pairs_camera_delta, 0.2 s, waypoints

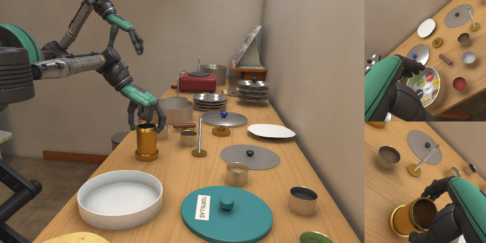R -110 17 859, -2 95 30, 100 5 -8, 63, tips 17 8 124, 24 86 126, 6 87 126, -10 43 56, -22 42 51. L -220 -266 1080, -2 95 31, -99 -6 11, 96, tips 15 12 123, 21 -106 124, 4 -106 125, -13 -107 122, -28 -104 102. Base. Camera 384, 2 -95 -31

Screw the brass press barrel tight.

R: position x=-1 y=+0 z=-2 rotation rx=+0.6 ry=-23.9 rz=-7.3 grip=+12 thumb thumb_x=-1 thumb_y=-6 thumb_z=+0 index index_x=+0 index_y=+7 index_z=+0 middle middle_x=+0 middle_y=+6 middle_z=+0 ring ring_x=+0 ring_y=-1 ring_z=+4 little little_x=+1 little_y=-3 little_z=+5 | L: position x=+0 y=-1 z=+0 | base forward=+0 left=+0 turn_left=+0.0
